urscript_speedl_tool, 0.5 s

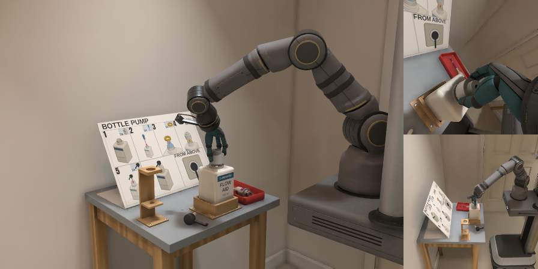R 41 290 1089, 0 100 0, 58 0 81, 39, tips 10 13 104, 18 64 105, 4 66 105. Base. Camera 1263, 0 20 98, 100 0 0

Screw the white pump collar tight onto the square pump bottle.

speedl(in_tool([0.000, 0.000, 0.000, 0.00, 0.00, 0.03]), a=5)
rq_move(180)
set_thumb([0.006, 0.001, 0.001])
set_index([0.000, 0.003, 0.001])
set_middle([0.000, 0.000, 0.000])
set_base([0.000, 0.000, 0.000])
